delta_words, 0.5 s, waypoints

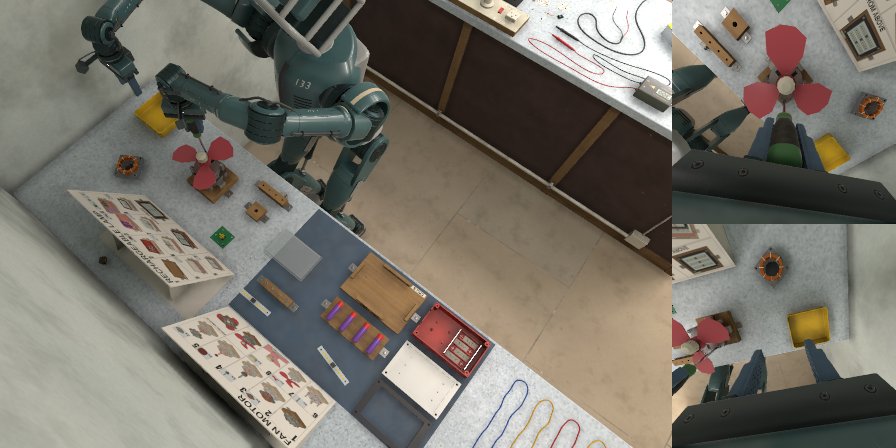R -605 1127 931, 0 100 -1, -76 0 65, 56. L -415 1170 814, 0 100 0, -100 0 8, 29. Base. Camera 1422, 0 92 40, 100 0 0

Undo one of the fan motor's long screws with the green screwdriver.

R right 0 L left 3 up 1 away 1 cw 67 close 28 B500500500
